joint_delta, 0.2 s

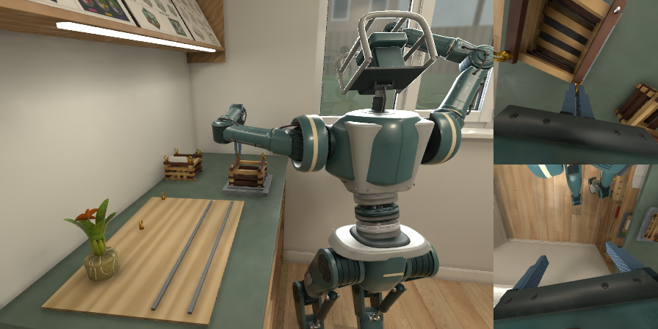R joints 161 39 -113 98 -34 109 -123, 302 -183 457, 0 0 -100, 0 100 0, 110. L joints 92 53 -86 71 -91 96 -167, 542 393 148, 0 0 -100, 8 100 0, 5. Torso joints 383. Base. Camera -757 493 550, 94 -10 -34, -12 -99 -2

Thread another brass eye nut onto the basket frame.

R500501500500500500500500 L502497500496501505494495 B500500500
